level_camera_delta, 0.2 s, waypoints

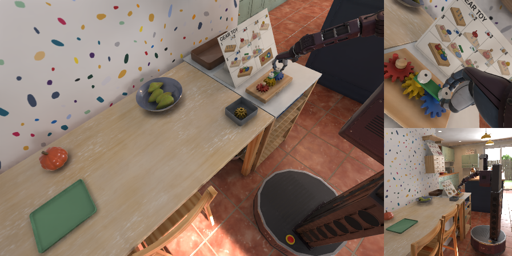R 405 712 883, 1 100 -1, -68 1 73, 20, tips 11 24 104, 20 56 105, 5 56 105, -8 34 49, -18 34 44. Base. Camera 809, -9 81 59, 99 11 0

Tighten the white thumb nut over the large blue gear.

R500500500501558500485t503507498i499497499m500497499r500501499l500500500 B500499500
